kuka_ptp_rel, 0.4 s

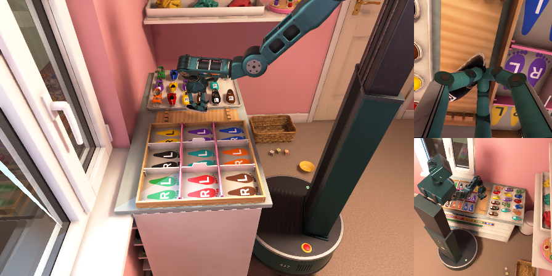R joints -5 32 56 -40 -99 -93, 515 -30 85, -17 0 -99, -3 100 0, 0, tips 0 -10 151, 6 3 151, -5 3 151. Torso joints 707. Base. Camera 189 928 758, 23 -73 -65, -96 -30 -1

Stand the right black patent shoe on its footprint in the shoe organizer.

PTP_REL {A1 -0.02, A2 -0.43, A3 3.57, A4 -0.38, A5 -2.41, A6 -2.04}
GRIP(32.9)
SET_index({index_x 0.8, index_y -1.1, index_z -0.2})
SET_middle({middle_x -0.9, middle_y 0.0, middle_z -0.1})
